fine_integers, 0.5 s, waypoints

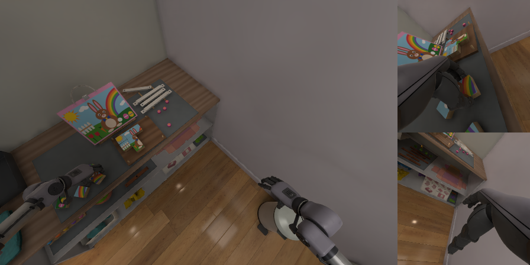R 260 -329 96, 0 0 -100, 86 52 0, 96, tips 15 -12 123, 26 105 124, 5 106 125, -16 106 122, -40 102 103. L 332 531 48, 0 0 -100, -89 46 0, 46, tips 15 -16 124, 23 -77 125, 5 -77 125, -11 -40 64, -27 -38 57. Base. Head 1 64. Camera 221 1 832, 43 1 -90, 2 -100 0
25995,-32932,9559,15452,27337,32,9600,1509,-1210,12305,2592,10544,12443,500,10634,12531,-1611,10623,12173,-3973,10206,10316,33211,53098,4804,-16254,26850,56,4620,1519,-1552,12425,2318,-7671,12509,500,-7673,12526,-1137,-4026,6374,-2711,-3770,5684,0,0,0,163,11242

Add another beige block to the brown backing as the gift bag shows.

26011,-32937,9581,15452,27332,25,9600,1499,-1201,12307,2591,10539,12445,500,10631,12533,-1610,10615,12175,-3972,10200,10320,39994,47074,8521,-20825,23550,108,3121,1619,-3352,12125,2218,-6671,12409,500,-6673,12326,-1141,-4029,5901,-2713,-3770,5390,7,8,0,164,11242
